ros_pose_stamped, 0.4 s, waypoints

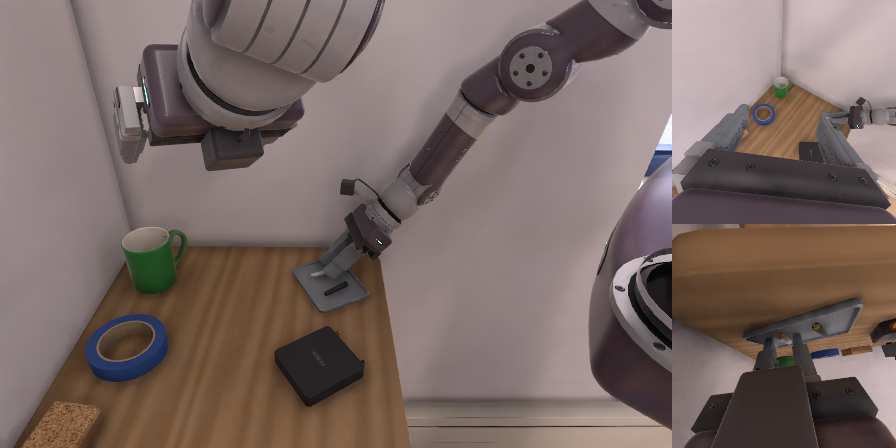R 569 -5 24, 39 58 -71, -83 56 0, 26. L 439 302 401, 79 -18 -59, -29 -95 -10, 94. Camera 101 486 553, 57 -61 -54, -72 -69 3
right_pose: {position: {x: 0.5693, y: -0.0053, z: 0.0244}, orientation: {x: -0.433, y: 0.818, z: 0.178, w: 0.334}}
right_gripper: {position: 0.0259}
left_pose: {position: {x: 0.4386, y: 0.3022, z: 0.4007}, orientation: {x: 0.878, y: -0.155, z: 0.452, w: 0.022}}
left_gripper: {position: 0.0940}

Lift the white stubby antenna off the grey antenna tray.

right_pose: {position: {x: 0.5694, y: -0.0050, z: 0.0229}, orientation: {x: -0.432, y: 0.818, z: 0.177, w: 0.335}}
left_pose: {position: {x: 0.4385, y: 0.3021, z: 0.4007}, orientation: {x: 0.878, y: -0.155, z: 0.452, w: 0.022}}
